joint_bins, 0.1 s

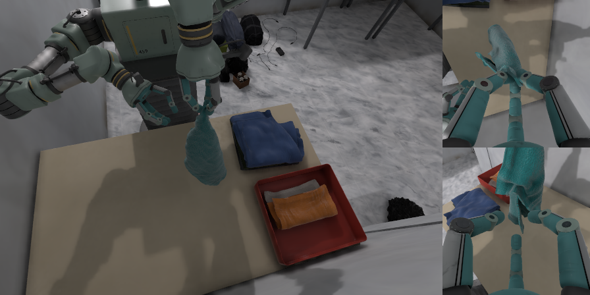R joints 93 38 -75 138 -155 78 -14, 482 1 324, 66 62 -43, 41 -77 -48, 40, tips 0 -28 147, 24 14 147, -24 14 147. L joints 133 8 -105 48 157 -124 -74, 595 99 487, 30 3 -95, 86 42 29, 1, tips 0 8 148, 4 -7 147, -7 -6 148. Torso joints 308. Base. Camera 890 29 897, -41 16 -90, 27 96 5

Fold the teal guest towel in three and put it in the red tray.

125 129 130 129 126 128 134 72 128 128 128 128 128 128 128 128 128 129 128 127 128 129 128 132 70 128 128 128 128 128 128 128 128 128 128 128 128 128
